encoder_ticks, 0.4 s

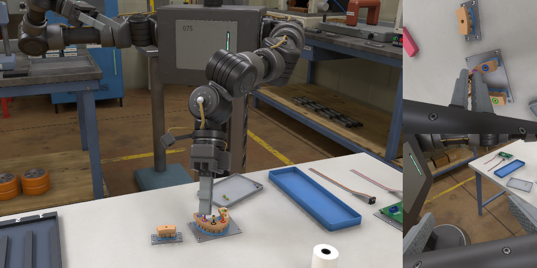R joints 76 64 -26 122 -65 51 -97, 379 -226 340, -8 90 -42, 99 13 10, 110. L joints 86 6 -71 31 -67 -33 14, 806 192 51, 51 9 -86, -86 -2 -51, 7. Torso joints 606. Camera 1464 377 480, -89 -26 -37, -28 96 0
2909,2773,1749,3441,1308,2628,944,110,3031,2117,1243,2397,1290,1668,2208,7,606

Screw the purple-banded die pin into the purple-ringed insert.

2909,2773,1749,3442,1308,2628,945,110,3069,2117,1075,2422,1298,1800,1694,6,606
